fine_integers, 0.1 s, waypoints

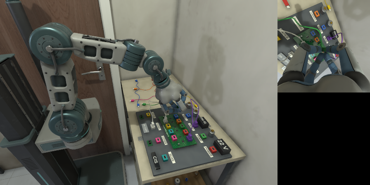R 543 -156 144, 47 0 -88, 25 -96 14, 10, tips 0 -19 156, 20 0 156, 0 10 153, -10 0 153. Base. Camera 295 -598 562, 14 82 -56, 98 -20 -5
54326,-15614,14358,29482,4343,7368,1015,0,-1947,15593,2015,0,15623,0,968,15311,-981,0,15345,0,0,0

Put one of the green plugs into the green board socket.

54146,-16048,10908,30761,-3094,8004,0,0,-1065,15152,404,0,14811,0,51,14794,-100,0,14803,2,0,-9
